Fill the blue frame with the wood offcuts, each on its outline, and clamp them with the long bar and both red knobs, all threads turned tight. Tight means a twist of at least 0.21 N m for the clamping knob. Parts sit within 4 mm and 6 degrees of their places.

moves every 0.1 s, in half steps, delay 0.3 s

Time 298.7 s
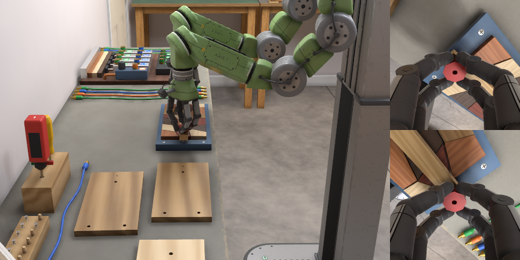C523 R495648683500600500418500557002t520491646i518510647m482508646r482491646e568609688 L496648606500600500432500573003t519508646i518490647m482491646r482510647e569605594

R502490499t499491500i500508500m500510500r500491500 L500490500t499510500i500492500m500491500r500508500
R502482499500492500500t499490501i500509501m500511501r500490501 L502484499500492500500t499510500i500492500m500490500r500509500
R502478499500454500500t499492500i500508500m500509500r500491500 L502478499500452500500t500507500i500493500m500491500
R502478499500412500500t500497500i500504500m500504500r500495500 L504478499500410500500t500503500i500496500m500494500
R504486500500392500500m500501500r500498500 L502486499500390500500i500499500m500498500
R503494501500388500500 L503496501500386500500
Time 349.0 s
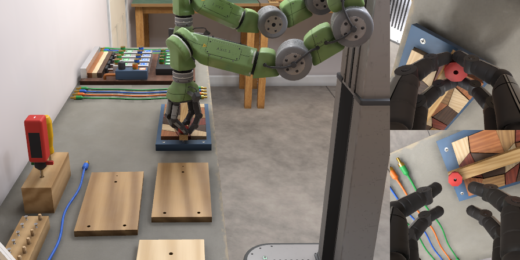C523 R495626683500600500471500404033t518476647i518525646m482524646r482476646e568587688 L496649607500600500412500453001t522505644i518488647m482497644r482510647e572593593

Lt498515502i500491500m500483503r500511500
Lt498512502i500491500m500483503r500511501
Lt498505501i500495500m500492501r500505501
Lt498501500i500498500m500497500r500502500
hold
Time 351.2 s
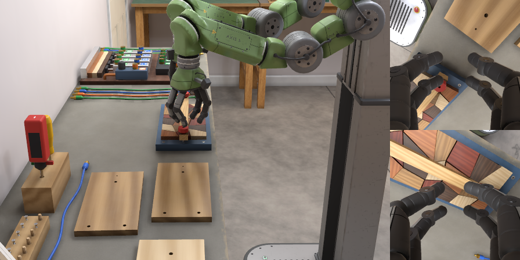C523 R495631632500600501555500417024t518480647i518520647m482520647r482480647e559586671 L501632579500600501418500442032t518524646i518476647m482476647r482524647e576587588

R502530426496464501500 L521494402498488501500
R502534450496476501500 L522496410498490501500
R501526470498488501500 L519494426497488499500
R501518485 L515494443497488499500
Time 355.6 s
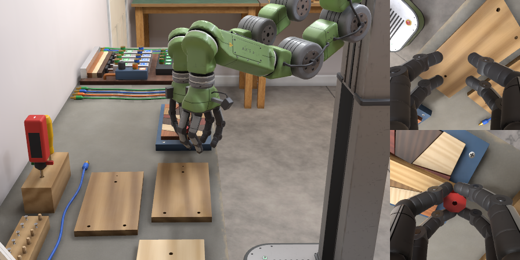C523 R496649606500600500543500410000t519490646i518506645m482509646r482495644e553589658 L508631541500600500430500428032t518524646i518476647m482476647r482524647e572588580

Rt500504499i500498499m500495498r500502499
Rt500500499i500499500m500499500r500500499
Rt500499500i500501500m500501500r500499500
Rt500498500i500502500m500501500r500498500
Rt500498500i500503500m500502500r500497500
Rt500497500i500504500m500503500r500496500
Rt499491500i500513501m500510500r500486501
Rt499489500i500520501m500514500r500478502
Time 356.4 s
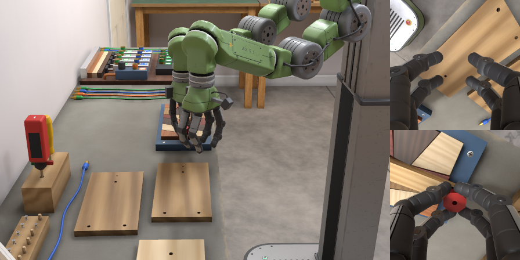C523 R496649606500600500542500409003t519488646i518507645m482512646r482494644e553589658 L508631541500600500430500428032t518524646i518476647m482476647r482524647e572588580

Ri500523502m500510500r500475503
Ri500513501
Ri500502501r500497501
Ri500497500r500504500
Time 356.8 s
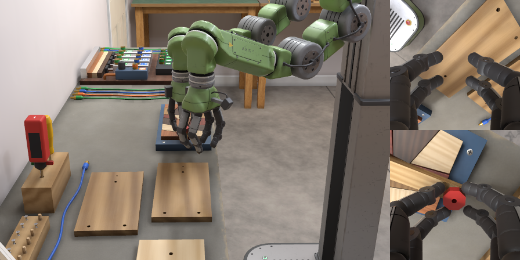C523 R495649606500600500541500409033t518477646i518526646m482524646r482474646e553589658 L508631541500600500430500428032t518524646i518476647m482476647r482524647e572588580

R503496501i500496500r500505500
R503488501
R503472503
R503454503i500499500
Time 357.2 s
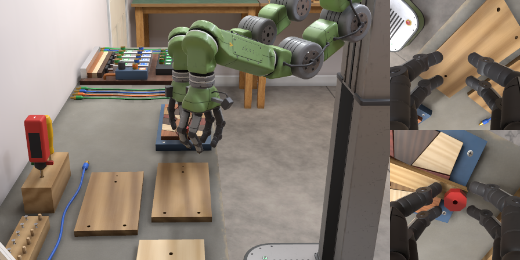C523 R495648606500600500541500409033t518476646i518525646m482524646r482475646e553589658 L508631541500600500430500428032t518524646i518476647m482476647r482524647e572588580

R504444505
R508444510
R523448532
R544452565
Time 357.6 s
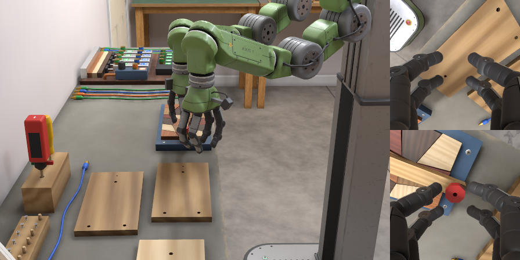C523 R496638607500600500541500409032t518476646i518524646m482524646r482476646e553586658 L508631541500600500430500428032t518524646i518476647m482476647r482524647e572588580

R558462585
R562472590 L503496503
R556480579
R546484564e547488544 Le497502499
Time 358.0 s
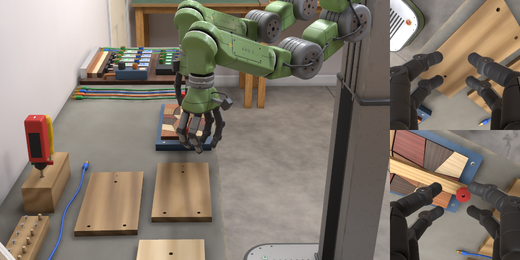C523 R505629620499600499541499409032t518476646i518524646m482524646r482476646e562586667 L508631541500600500430500428032t518524646i518476647m482476647r482524647e572588580

R533490547
R522494530
R513498518
hold
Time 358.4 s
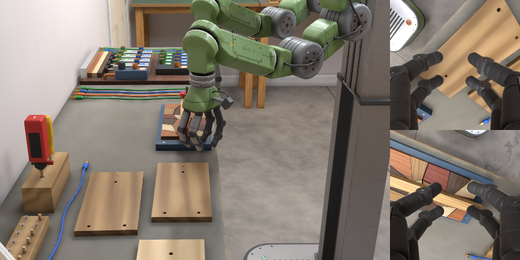C523 R513626632499600499541499409032t518476646i518524646m482524646r482476646e572585677 L509630541500600500430500428032t518524646i518476647m482476647r482524647e572588580

hold
hold
hold
hold
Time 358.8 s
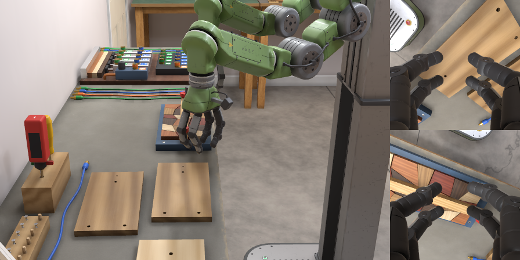C523 R515626634500600500541500409032t518476646i518524646m482524646r482476646e574585679 L508631541500600500430500428032t518524646i518476647m482476647r482524647e572588580

hold
hold
hold
hold
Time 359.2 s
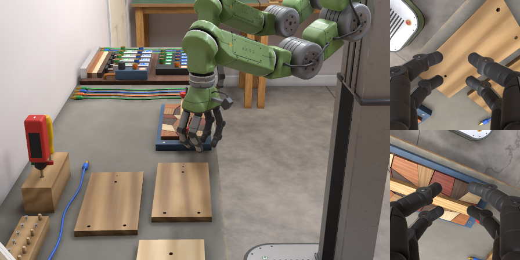C523 R515626634500600500541500409032t518476646i518524646m482524646r482476646e574585679 L508631541500600500430500428032t518524646i518476647m482476647r482524647e572588580

hold
hold
hold
hold
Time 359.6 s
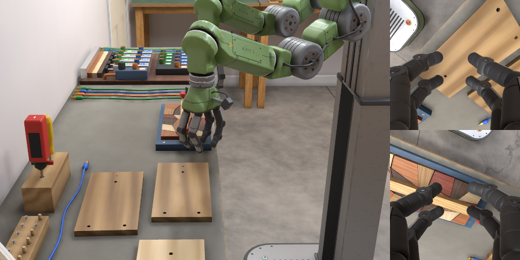C523 R515626634500600500541500409032t518476646i518524646m482524646r482476646e574585679 L508631541500600500430500428032t518524646i518476647m482476647r482524647e572588580

done
